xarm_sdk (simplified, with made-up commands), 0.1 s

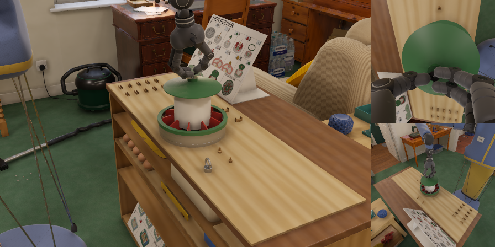R 644 -265 222, 19 12 -97, -98 9 -18, 4, tips 0 -17 159, 15 11 159, -15 9 159. Base. Camera 66 -1439 706, 38 81 -46, 90 -43 -1
arm.set_servo_cartesian([643.6, -265.1, 221.5, -169.3, 7.5, -93.8])
arm.set_gripper_position(21)
arm.move_thumb(0.0, -16.7, 159.1)
arm.move_index(15.2, 10.6, 159.2)
arm.move_middle(-15.2, 8.7, 159.1)
base.move(0.0, 0.0, 0.0)

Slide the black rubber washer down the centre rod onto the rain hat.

arm.set_servo_cartesian([643.0, -265.0, 219.5, -169.3, 7.6, -93.8])
arm.set_gripper_position(0)
arm.move_thumb(0.0, -12.9, 156.8)
arm.move_index(15.2, 9.2, 159.2)
arm.move_middle(-15.2, 6.9, 157.8)
